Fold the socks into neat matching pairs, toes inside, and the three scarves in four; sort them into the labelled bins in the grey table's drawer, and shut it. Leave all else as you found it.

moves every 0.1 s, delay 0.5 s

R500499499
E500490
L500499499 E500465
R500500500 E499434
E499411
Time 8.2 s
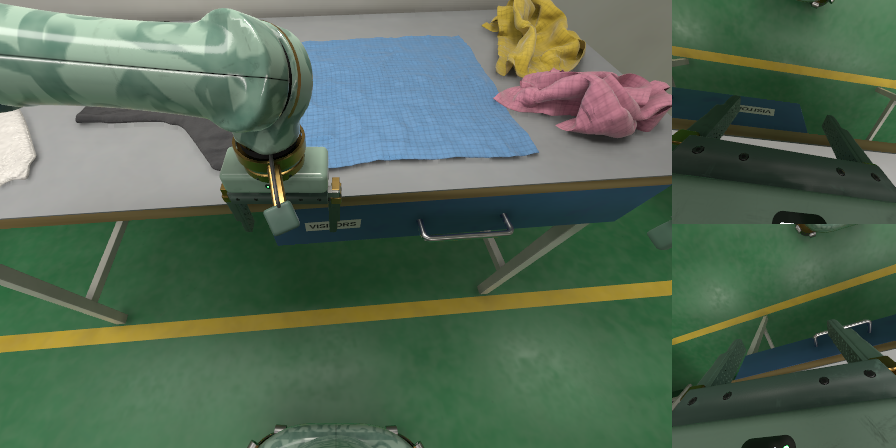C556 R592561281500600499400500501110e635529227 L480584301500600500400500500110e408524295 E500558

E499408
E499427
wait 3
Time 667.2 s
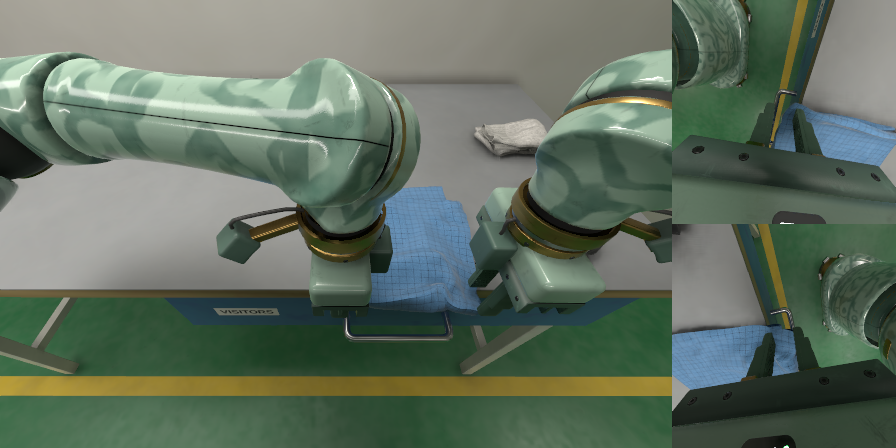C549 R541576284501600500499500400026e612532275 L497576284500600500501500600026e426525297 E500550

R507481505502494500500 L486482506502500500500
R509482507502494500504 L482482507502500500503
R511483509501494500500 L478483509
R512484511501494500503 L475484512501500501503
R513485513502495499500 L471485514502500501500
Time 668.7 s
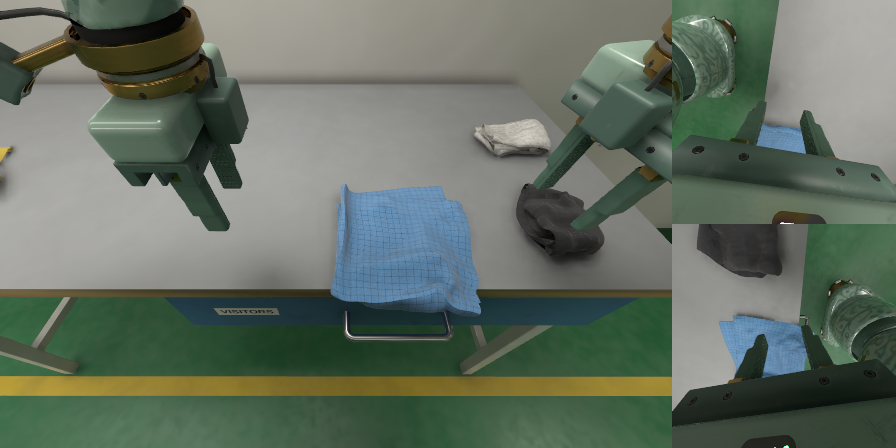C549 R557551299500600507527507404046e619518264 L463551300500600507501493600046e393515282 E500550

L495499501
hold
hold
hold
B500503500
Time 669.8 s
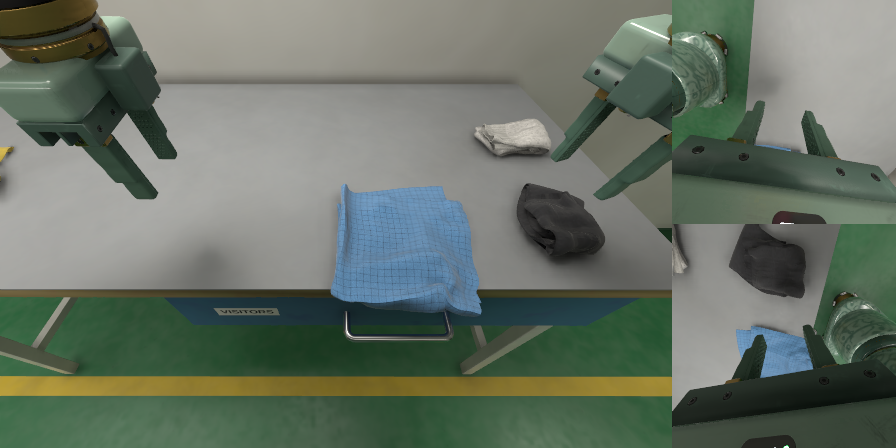C549 R564550307500600509534508406050e620518262 L446549307499600509500491600050e383518276 E500550

B502542499
B502546500
B503551500
B503555499
B504558499
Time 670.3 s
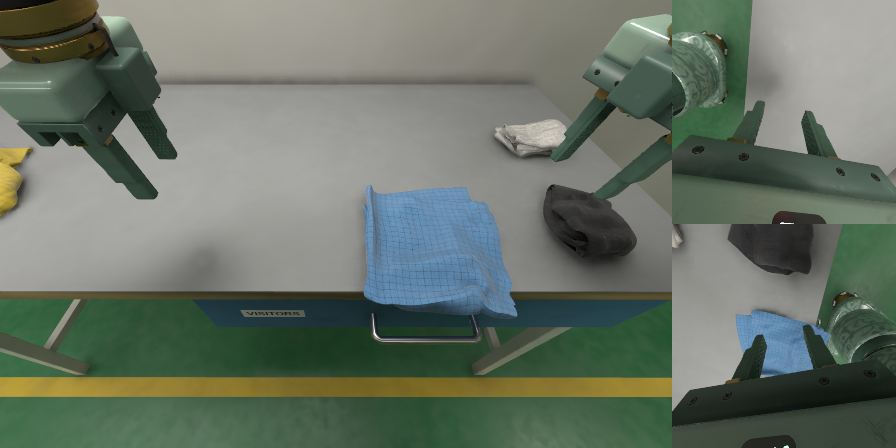C549 R564549307500600509534508406050e618518262 L446549307499600509500491600050e381518276 E500550

B504561500
B504565500
B504568499
B504569499
B504570499
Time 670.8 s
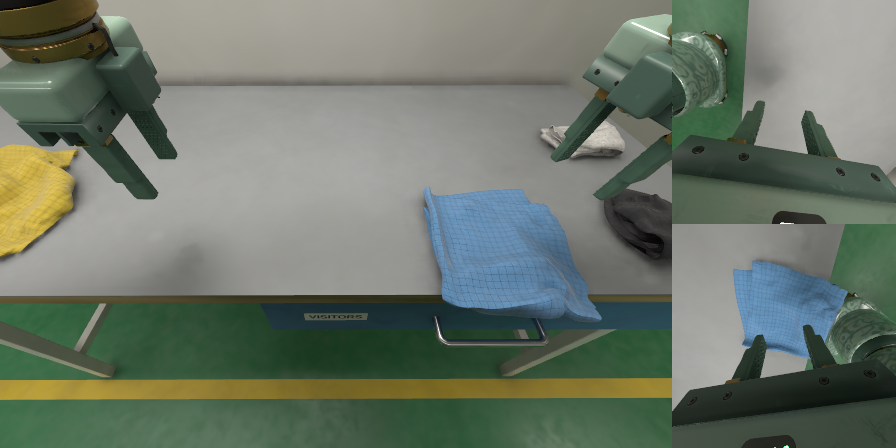C549 R564549307500600509534508406050e617518262 L447549307499600509500491600050e381518276 E500550

B504571499
B504572499
B504572500
B504571500
B504570499
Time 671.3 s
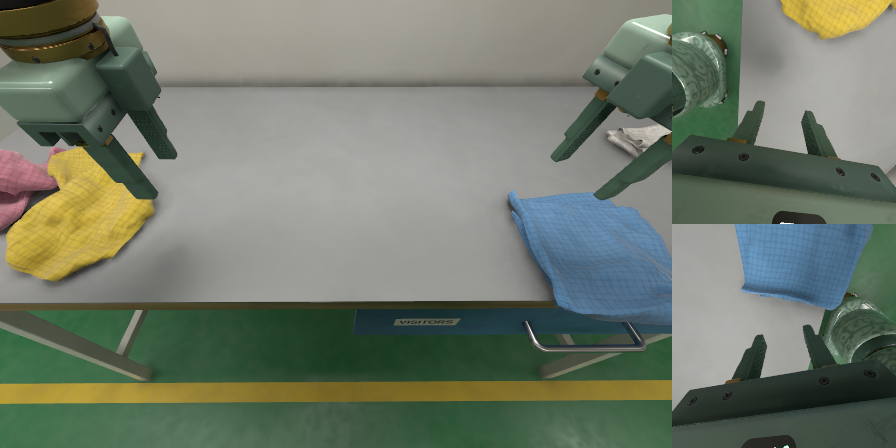C549 R564549307500600509534508406050e617518262 L447549307499600509500491600050e380518276 E500550

B504569499
B504567499
B504565499
B504562499
B504558500
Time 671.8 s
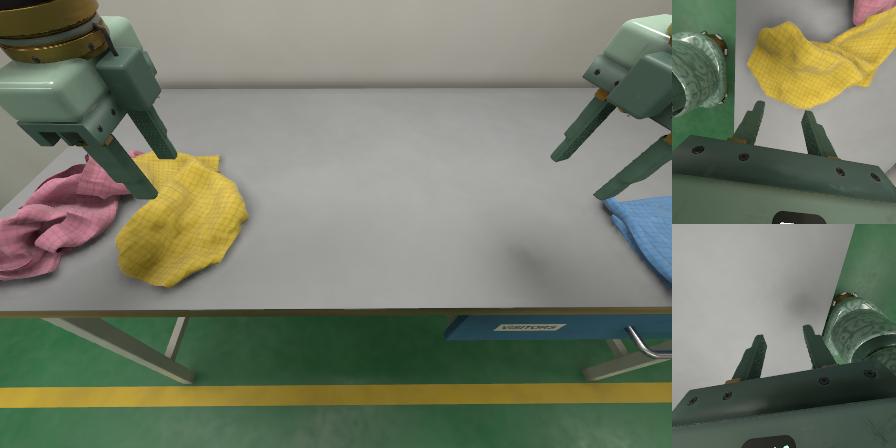C549 R564549307500600509534508406050e617518262 L447549307499600509500491600050e380518276 E500550

B503555500
B503551499
R500499499 B503546499
B502541500
B502536500
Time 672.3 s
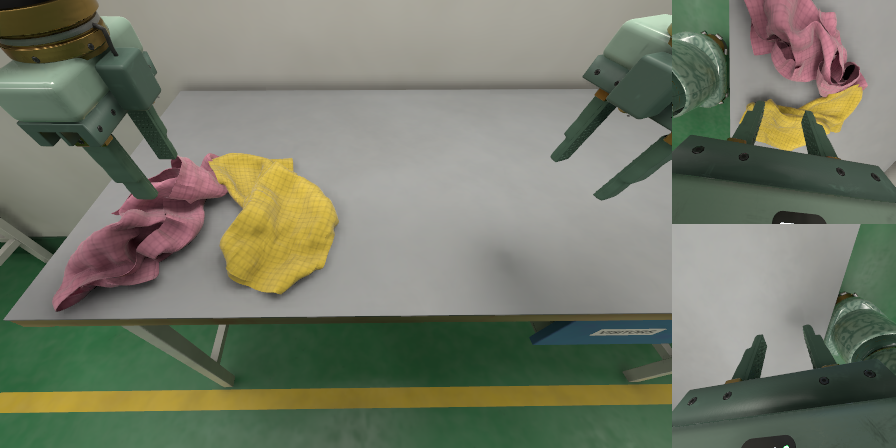C549 R564549307500600509534508406050e618518262 L447549307499600509500491600050e381518276 E500550

B502531500
B501526500
B501520500
B501514500
B501508500
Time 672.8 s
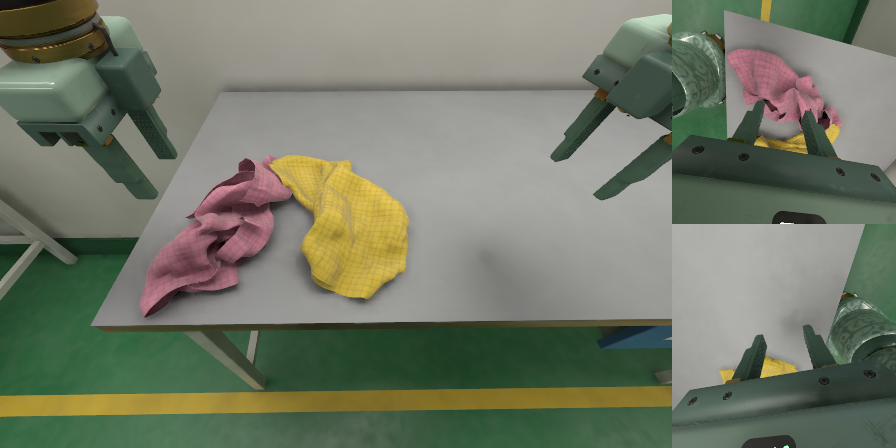C549 R564549307500600509534508406050e619518262 L447549307499600509500491600050e382518276 E500550

hold
hold
hold
hold
hold
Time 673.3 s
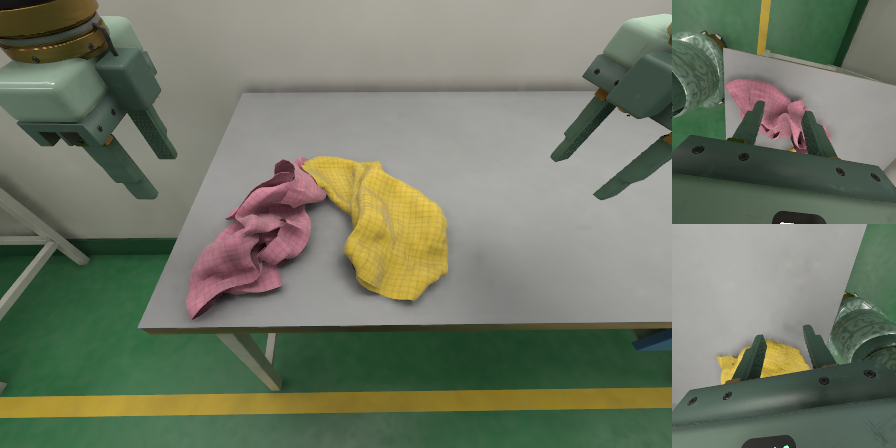C549 R564549307500600509534508406050e621518262 L447549307500600509500491600050e384518276 E500550

hold
hold
hold
hold
hold
hold
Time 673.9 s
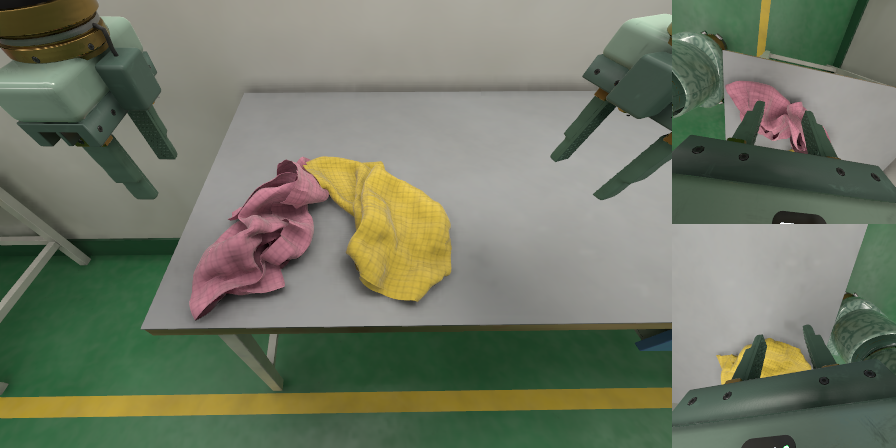C549 R564549307500600509534508406050e621518262 L447549307499600509500491600050e384518276 E500550

hold
L500500497500503500500
L501501496500506500500
L501501495500507500500
L501501494499508501500
L502502494499509501500
L502503493500509500500
L502503493500510500500e497499497
L501503493499511501500
L502503492499511501500
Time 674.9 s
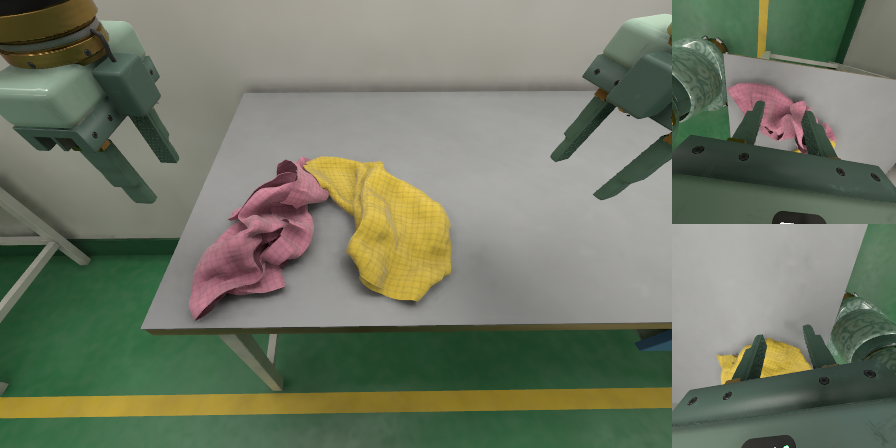C549 R564549307500600509534508406050e621518262 L447550306500600508509492599050e384519276 E500550

L502504492499511501500
L502504493499512501500
L502504492499513500500
L502505492499513500500
L502505492500513501500
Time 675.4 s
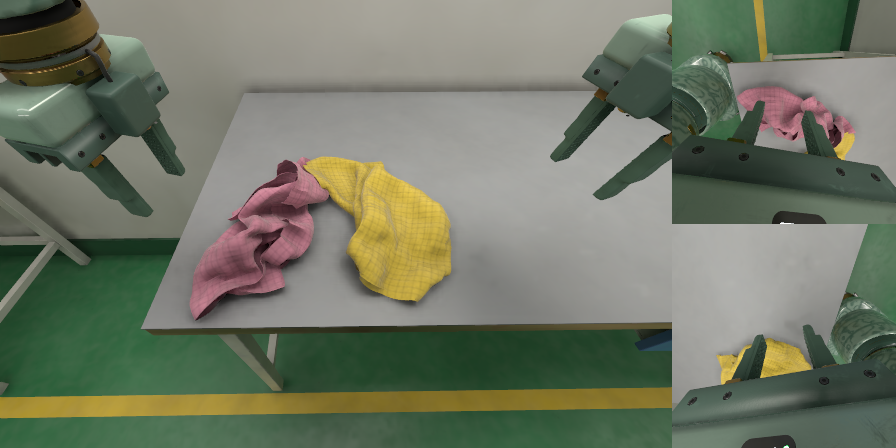C549 R564549307500600509534508406050e621518262 L448552302500600507528493596050e383519275 E500550

L502506492500513501500e499500499
L502506492499513501500
L502506492499514501500
L502506493499514500500
L502506493499514500500
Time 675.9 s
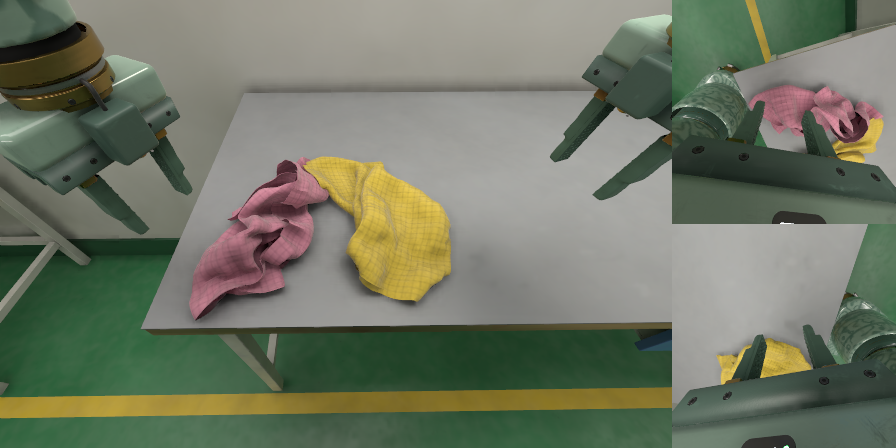C549 R564549307500600509534508406050e621518262 L449555298500600506550495586050e383523276 E500550

L502506493499514501500
L502506493499514501500
L502507493499514500500
L502508494500513500500e500503500
L502508494500513500500e501502500
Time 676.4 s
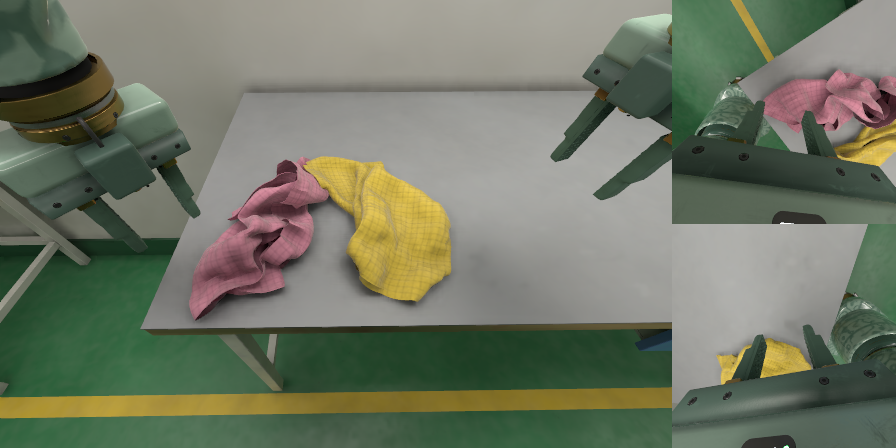C549 R564549307500600509534508406050e621518262 L450558294500600504571497570050e383525276 E500550

L502507494499513500500
L502508494499512500500
L502508494500512500500
L502507495500512500500
L502507495499511500500
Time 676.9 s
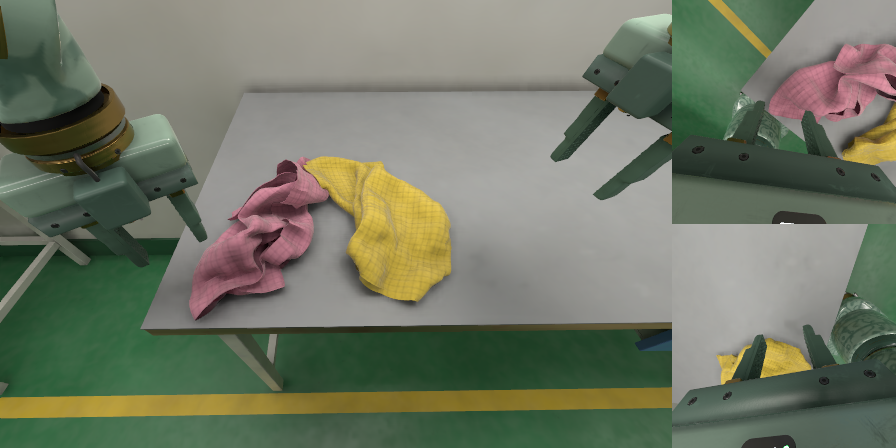C549 R564549307500600509534508406050e621518262 L451562291500600503587498549050e383528277 E500550

L502508495499511500500
L502508496500510500500
L501507496500510500500
L501506496500509501500
L501506497500508501500
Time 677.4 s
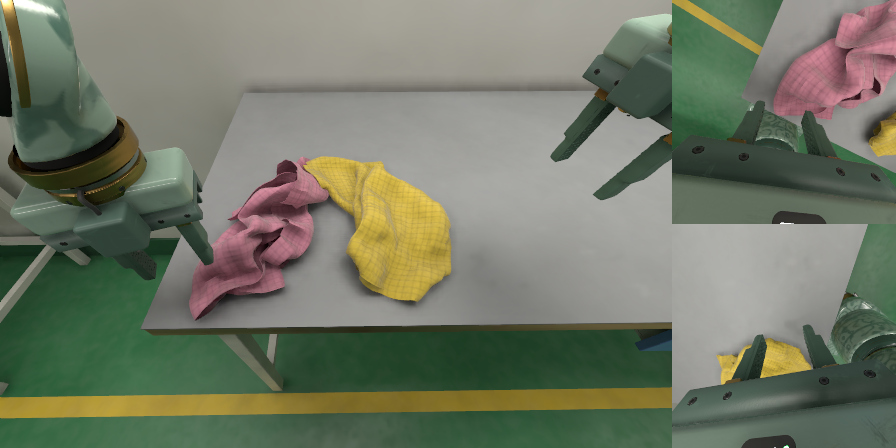C549 R564549307500600509534508406050e621518262 L452567288501600501596499527050e384533278 E500550

L501505497499507500500e500502500
L501504497499506500500e499499499
L500502498500504500500e499499499
hold
L500500500
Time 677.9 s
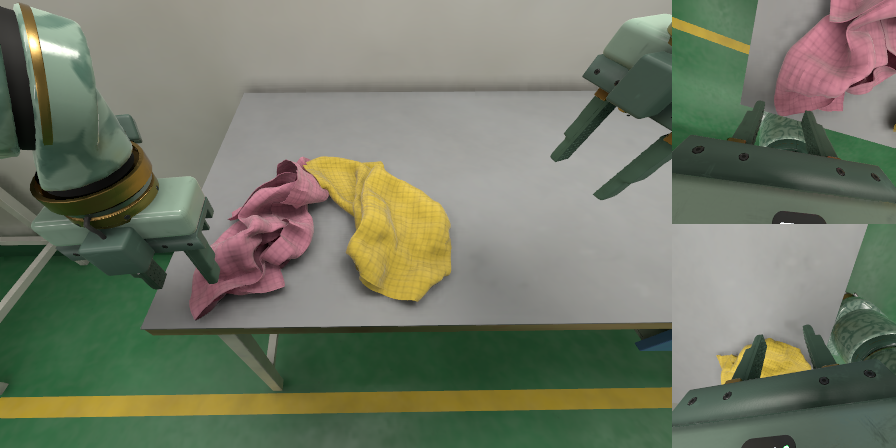C549 R564549307500600509534508406050e621518262 L453571286500600501600500508050e385537279 E500550

hold
hold
L501503498500501500500
L502508497500502500500
L502511497500503500500
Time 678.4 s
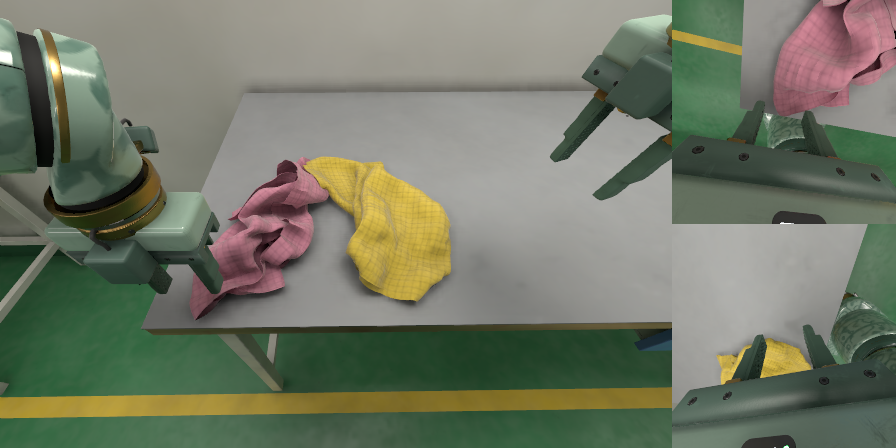C549 R564549307500600509534508406050e621518262 L454573285500600500600500500050e384537279 E500550

L502512496500504500500
L502512496501504500500
L502512496501504500500
L502511497500503500500
L502509497500502500500
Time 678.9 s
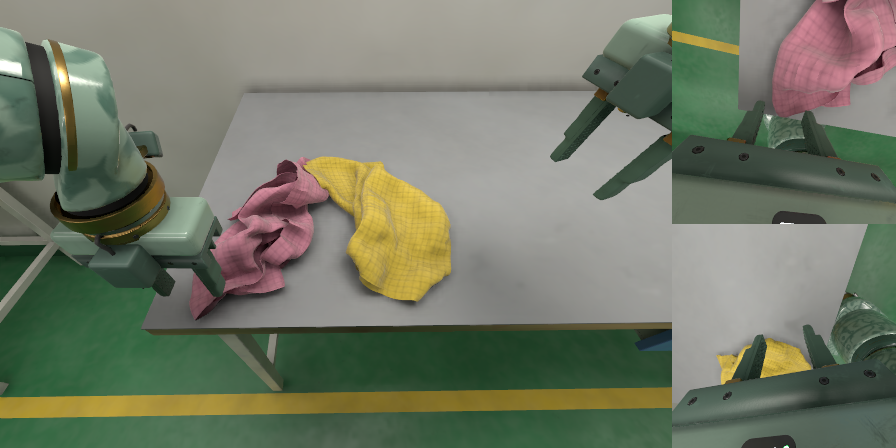C549 R564549307500600509534508406050e621518262 L454576285500600500600500498050e385540279 E500550

hold
L501501499
hold
hold
hold
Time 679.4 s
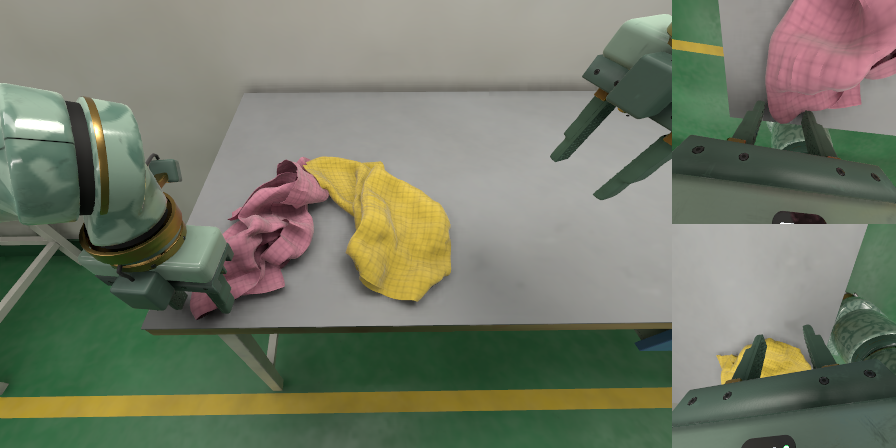C549 R564549307500600509534508406050e621518262 L455582283500600500600500492050e386545279 E500550

L499500499
L499501499
L500501499
L500501500
L500501500
L500501500
L500501499
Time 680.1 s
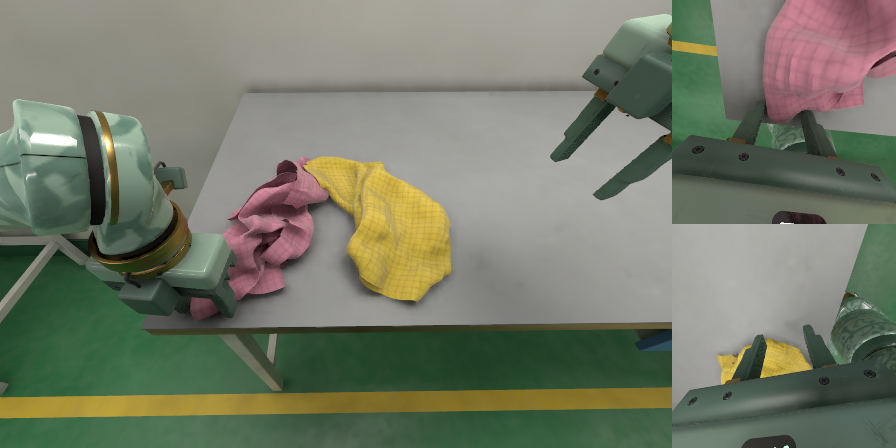C549 R564549307500600509534508406050e621518262 L455583283500600500600500491050e385546279 E500550

L500501499500501500496
hold
L500501499500500500494
L500502499500500500492
L499502500500500500490
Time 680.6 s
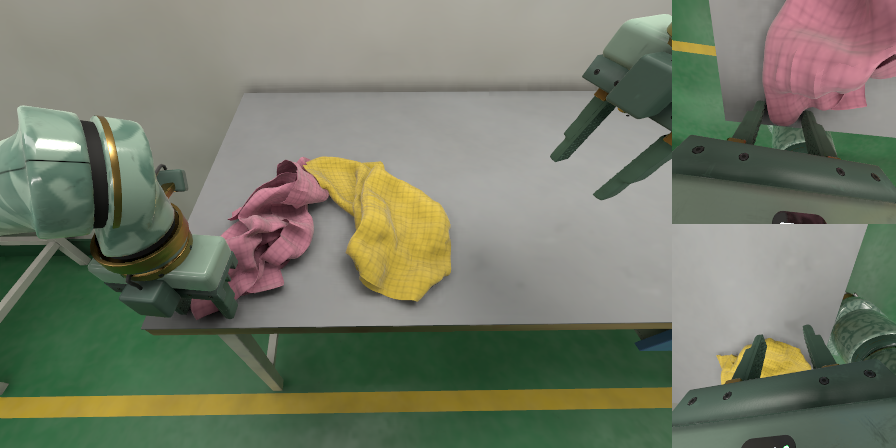C549 R564549307500600509534508406050e621518262 L455584283500600500600500491050e385547279 E500550

L499501500
L499501500500499501509
hold
hold
hold
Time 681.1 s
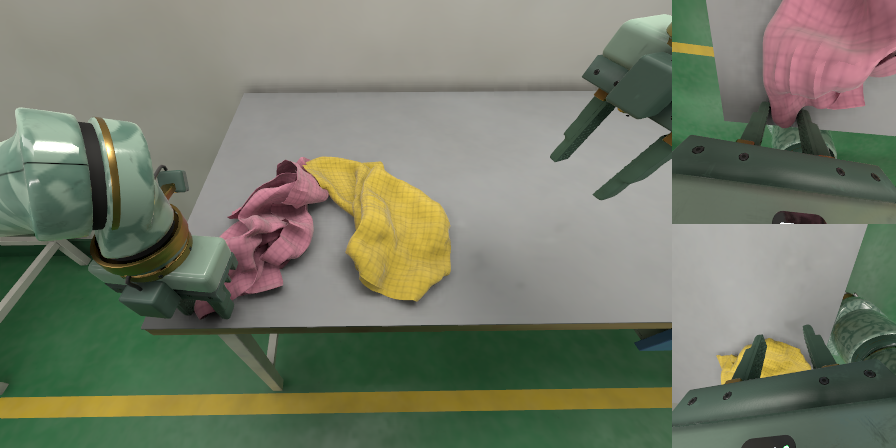C549 R564549307500600509534508406050e621518262 L456584283501600500600499490032e385547279 E500550

L500502499500500500492
hold
hold
L499501500
L499501500499500501496
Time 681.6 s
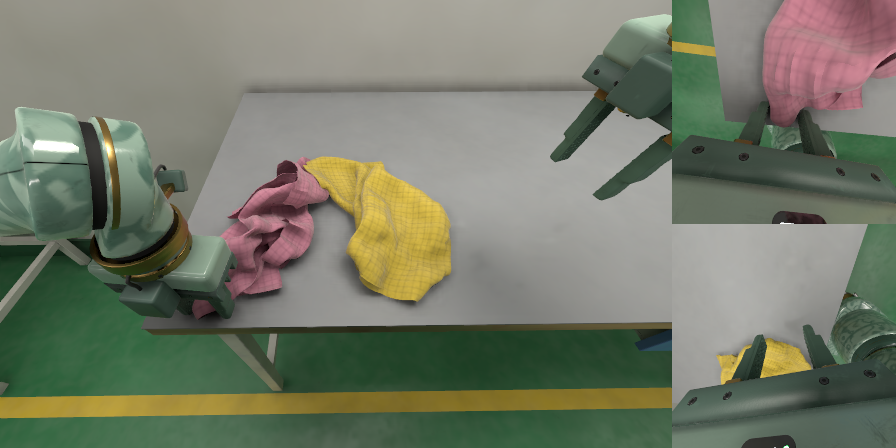C549 R564549307500600509534508406050e621518262 L456584283500600500600500491041e385547279 E500550

hold
L499502500500500500493
hold
L499502499500500501495
hold
L499502499500500501493
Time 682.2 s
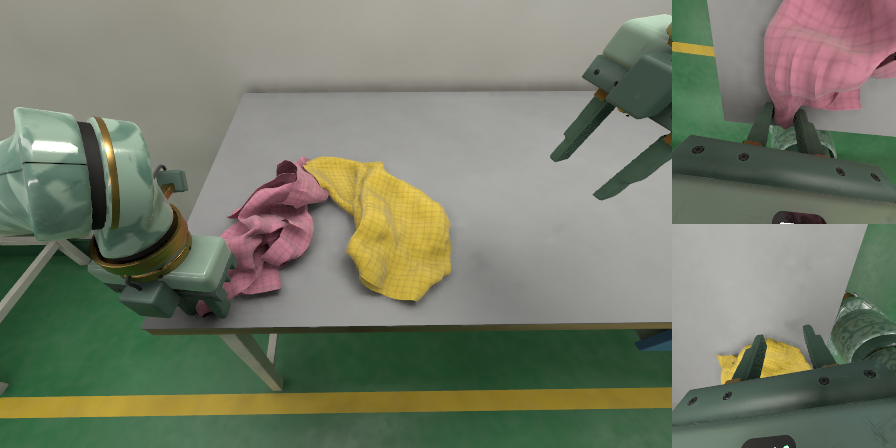C549 R564549307500600509534508406050e621518262 L456584283500600500600500491030e385547279 E500550

hold
L499501500
hold
hold
L499501499500500500494
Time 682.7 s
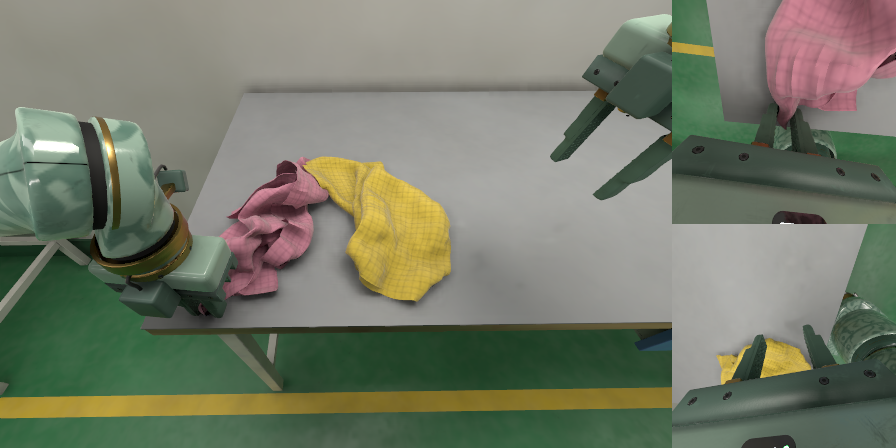C549 R564549307500600509534508406050e621518262 L456584283500600500600500490013e385547279 E500550

L499501499500500500494
L500501500500499500495
hold
hold
hold
hold
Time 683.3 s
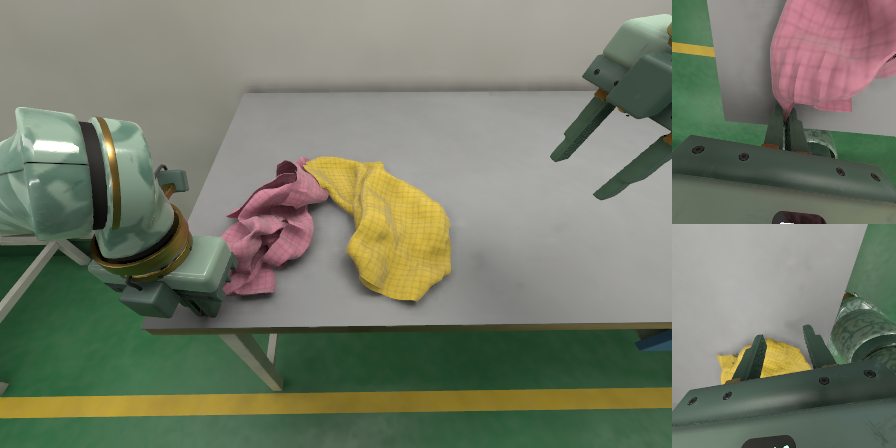C549 R564549307500600509534508406050e621518262 L456584283500600501600500490004e385547279 E500550

hold
L500494500
L499488501
L499484502501500500500
L500481503502499500500
L500480503502499500500
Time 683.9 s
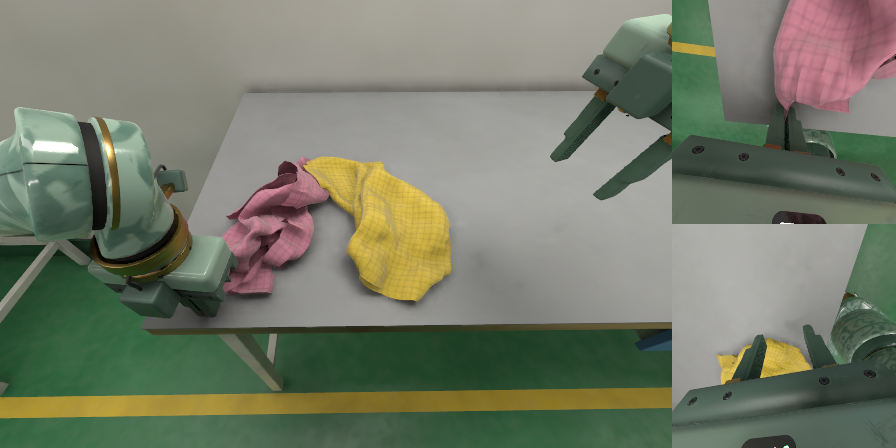C549 R564549307500600509534508406050e621518262 L456584283500600501600500491002e385547279 E500550

L500479503502499501500
L500477504
L500476505502499500500
L500475505503499500500
L500474506503499500500
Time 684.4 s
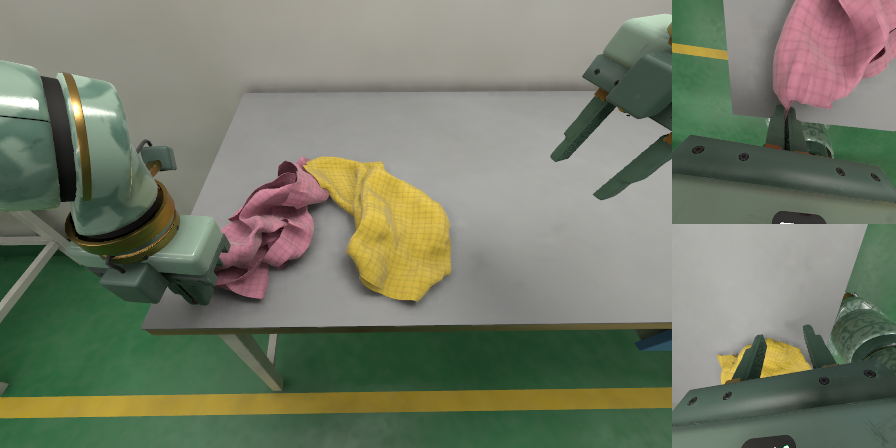C549 R564549307500600509534508406050e621518262 L455575284500600503600500492002e385539280 E500550

L501473508504499500500e501475497
L501473510506499500500e501475496
L502472510507499500500
L503472512508498499500
L504471513508498499500e503477495
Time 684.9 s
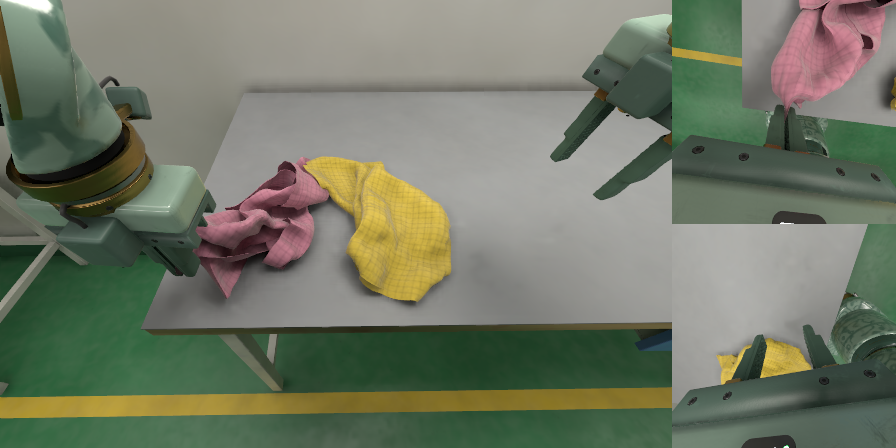C549 R564549307500600509534508406050e621518262 L455562287500600507600501494002e386527280 E500550

L505471514508499500500e506474495
L505470515508499500500e509479497
L505470516508498500500
L506470516508498499500
L506470516508499499500e508480495
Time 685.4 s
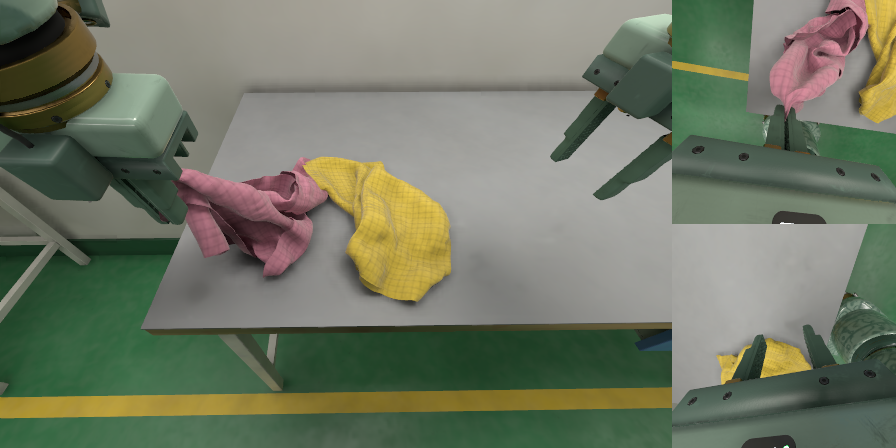C549 R564549307500600509534508406050e621518262 L457546294500598520600501497002e388514278 E500550

L506470515508499500500e508479494
L506470515509499500500
L506470516509501499500
L506470516510504498500
L507470515510506498500
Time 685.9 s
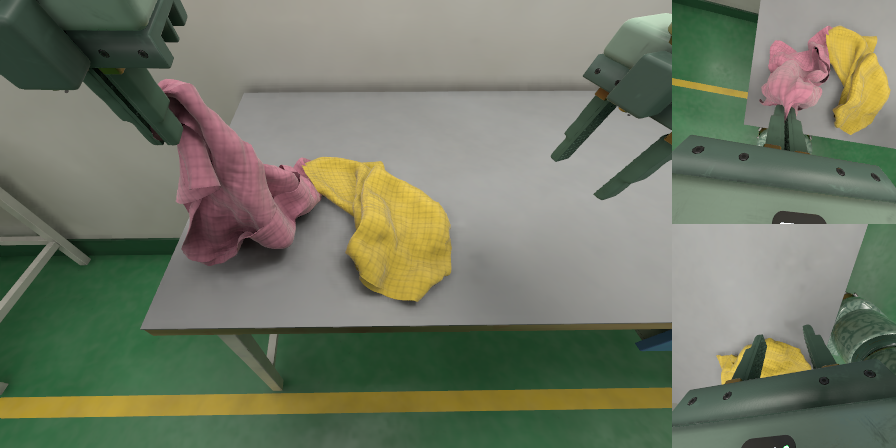C549 R564549307500600509534508406050e621518262 L460530303500594534600500499002e393503276 E500550

L507470515510506499500
L507471515510506499500
L507472514510506498500
L507472514509506498500
L508473514509505498500
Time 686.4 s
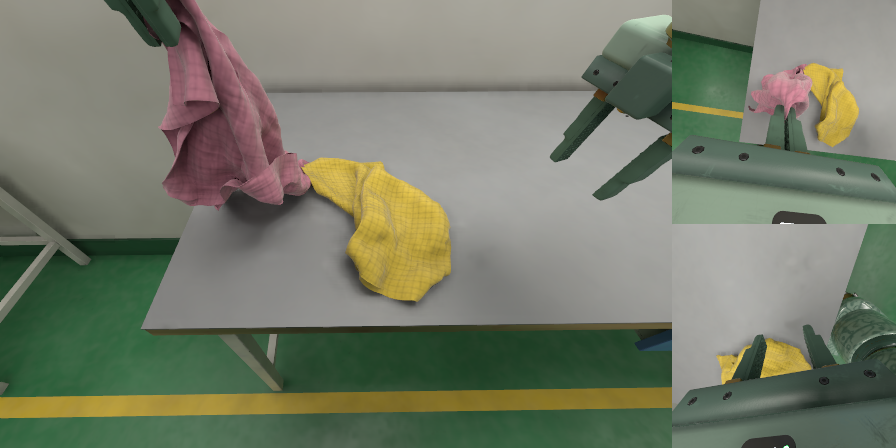C549 R564550307500600509534508406050e621518262 L464514312504587549600499495002e397498276 E500550

L508474514509505498500
L507475513509505499500
L506476512508505499500e512505509
L507477511508505498500
L507479511508505498500
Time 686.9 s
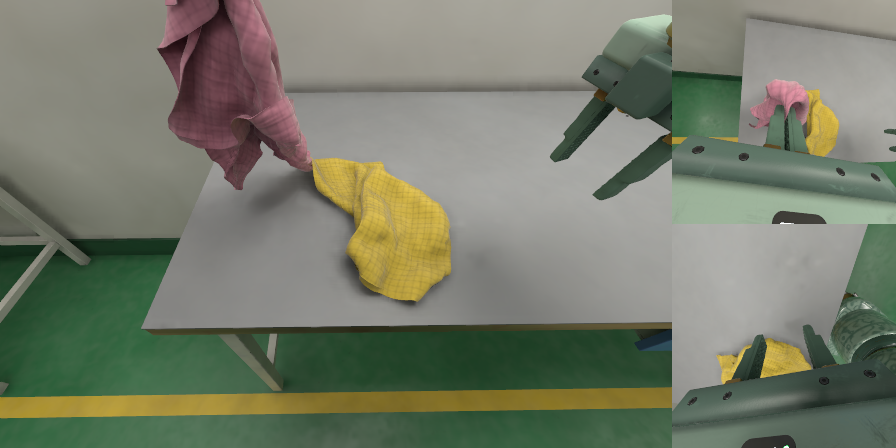C549 R564550307500600509534508406050e621518262 L468498320512577562599498484002e402497279 E500550

L506479511507504499500
L506480509507504499500
L506482508506504499500
L505484508506503499500
L504486507505502499500
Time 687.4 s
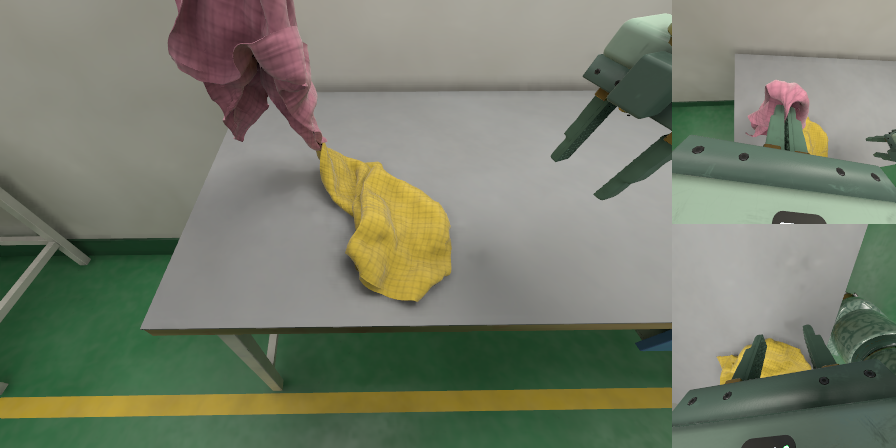C549 R564549307500600509534508406050e621518262 L471485327521567571596499474002e409499284 E500550

L503492503503502499500
L501497500
hold
hold
E500499
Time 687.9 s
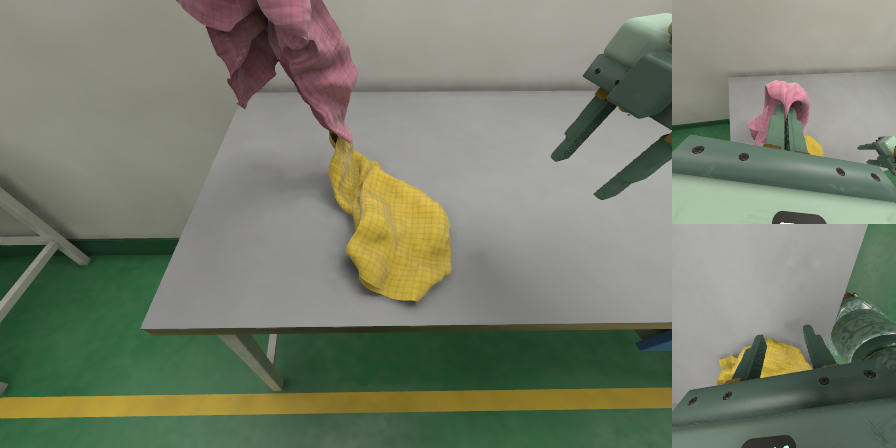C549 R564549307500600509534508406050e621518262 L474476332526559577595500468002e415500286 E500550

E503486
E509459
E514430
E517413
E516419
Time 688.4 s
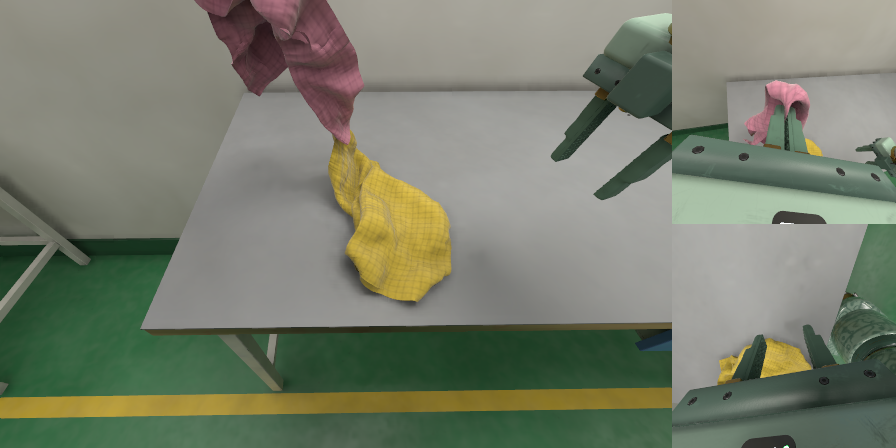C549 R564549307500600509534508406050e621518262 L475475333527558577594500467002e415500287 E500550

E511445
hold
hold
hold
hold
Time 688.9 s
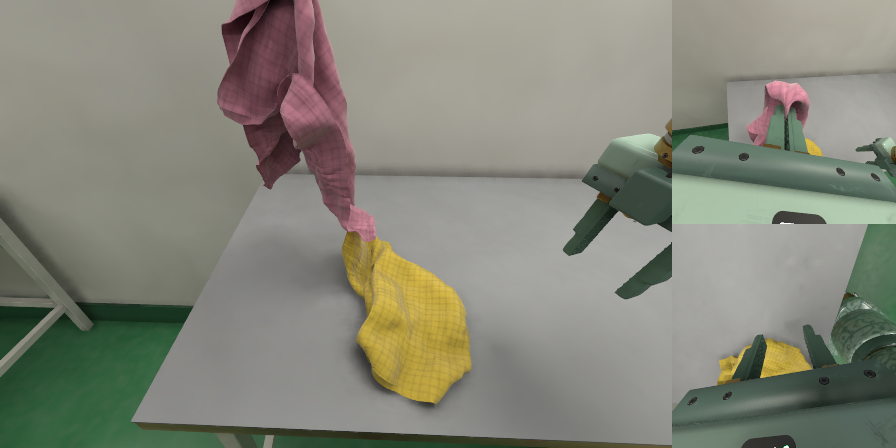C530 R569557299501600509528508404050e623526250 L481483330532558575592500461002e419508288 E504531

hold
hold
hold
hold
hold
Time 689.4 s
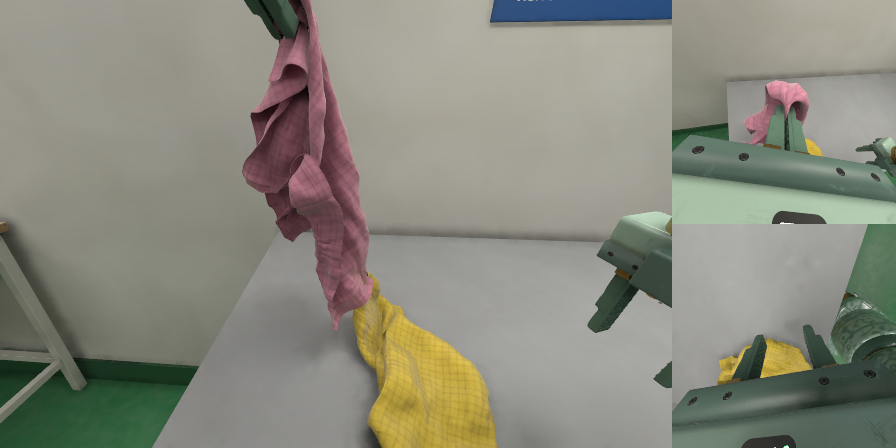C524 R571560297501600509526508404050e623528247 L484486330534558574591500459002e421511289 E505525

hold
hold
hold
hold
hold
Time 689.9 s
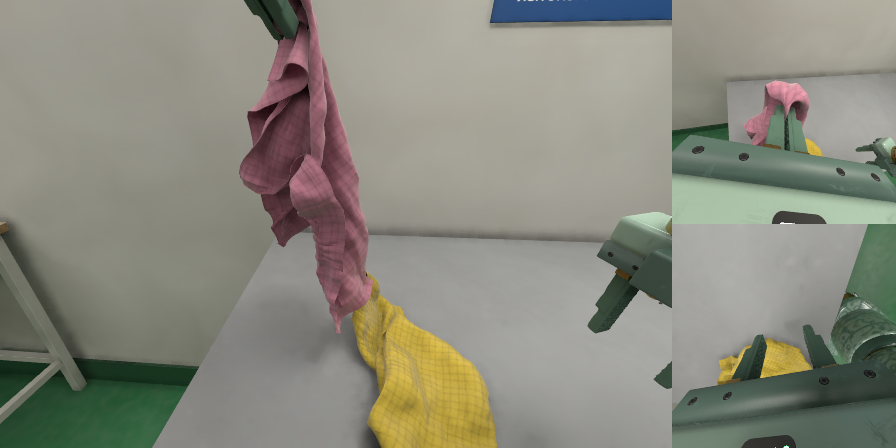C524 R571560297501600509526508404050e623528247 L484486330534558574591500459002e421511289 E505525

hold
hold
hold
hold
hold
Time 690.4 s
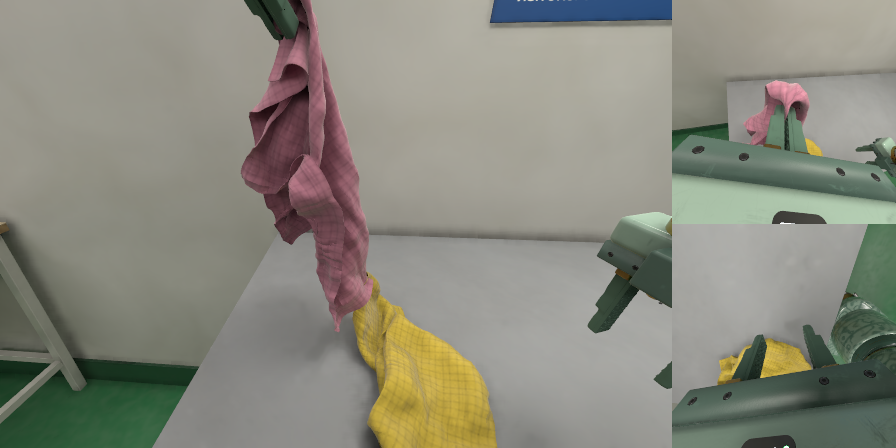C524 R571560297501600509526508404050e623528247 L484486330534558574591500459002e421511289 E505525

hold
hold
hold
hold
hold
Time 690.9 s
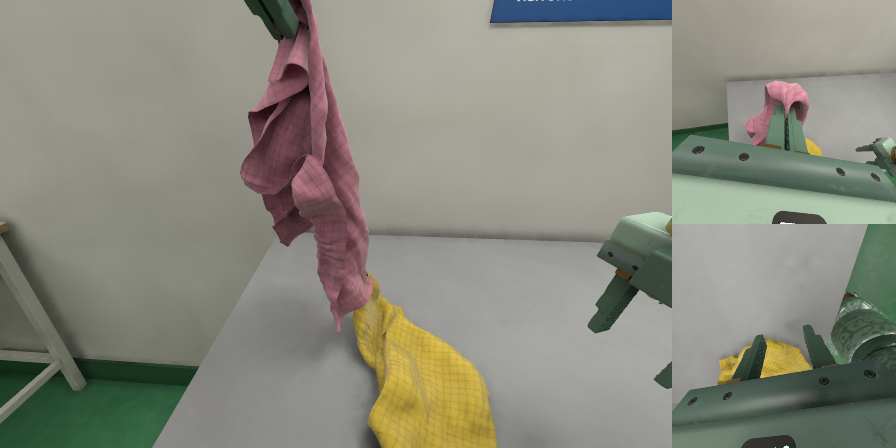C524 R571560297501600509526508404050e623528247 L484486330534558574591500459002e421511289 E505525

hold
hold
hold
hold
hold
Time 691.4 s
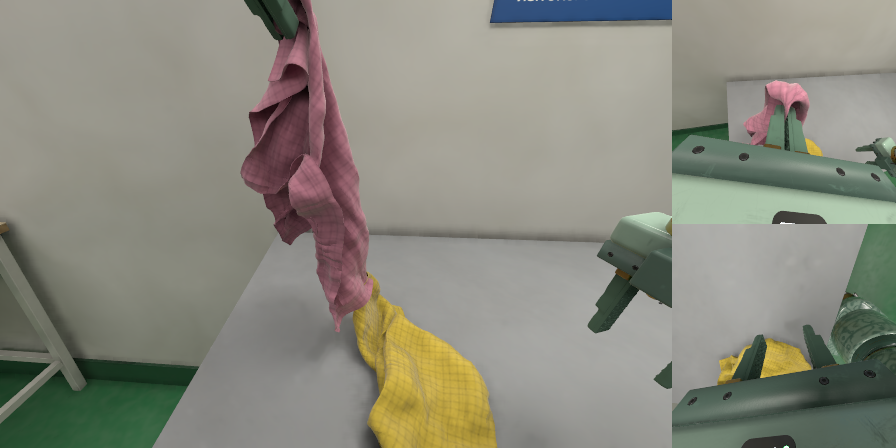C524 R571560297501600509526508404050e623528247 L484486330534558574591500459002e421511289 E505525

E501497
E509479
E520450
E531423
E535412
E530425
E519453
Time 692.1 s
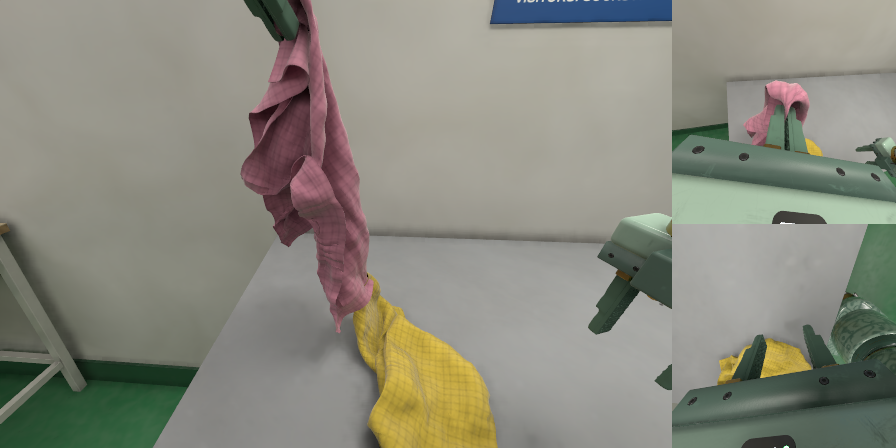C523 R571560296501600509525508403050e623529246 L485486330534558574591500458002e421511290 E506524

hold
hold
hold
hold
hold
